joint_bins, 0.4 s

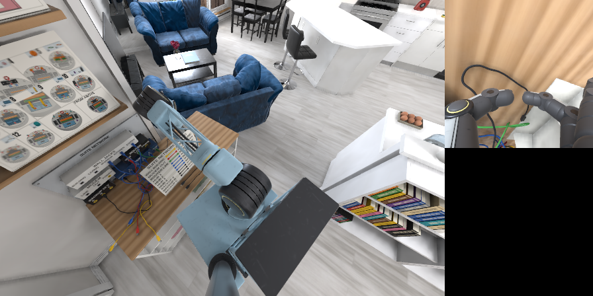R joints -9 77 -29 69 -137 -59 -66, 801 -56 904, -22 13 -97, -81 -57 11, 13, tips 0 -20 157, 30 120 161, 0 16 159, -30 123 158. Torso joints 761. Base. Camera -7 158 1899, 41 -35 -84, -65 -76 0

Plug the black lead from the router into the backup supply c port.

119 146 127 114 141 134 167 26 128 128 128 128 128 128 128 128 128 128 128 128 128 128 128 128
